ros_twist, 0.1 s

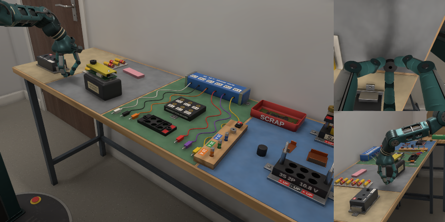R -22 449 839, -3 -4 -100, -49 -87 5, 19, tips 0 -17 152, 16 9 152, -16 9 152. Base. Camera 917 -247 1272, -45 74 -49, 85 53 2

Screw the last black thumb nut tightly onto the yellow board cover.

twist: {linear: {x: 0.025, y: 0.001, z: 0.140}, angular: {x: 0.00, y: 0.00, z: 0.00}}
gripper: {position: 0.005}
thumb: {thumb_x: 0.000, thumb_y: 0.000, thumb_z: 0.000}
index: {index_x: 0.000, index_y: 0.000, index_z: 0.000}
middle: {middle_x: 0.000, middle_y: 0.000, middle_z: 0.000}
cmd_vel: {linear: {x: 0.000, y: 0.000}, angular: {z: 0.00}}
